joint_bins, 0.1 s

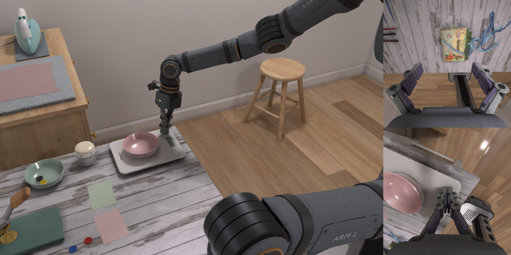R joints 19 39 44 48 -64 38, 475 -549 36, 20 7 -98, -92 -34 -21, 0. L joints 51 0 55 0 -106 0, 642 216 258, 0 0 -100, 0 -100 0, 106. Torso joints 830. Camera 773 394 782, -31 -74 -60, -92 40 -1

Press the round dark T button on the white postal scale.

128 128 127 128 128 128 0 128 128 128 128 128 128 255 128
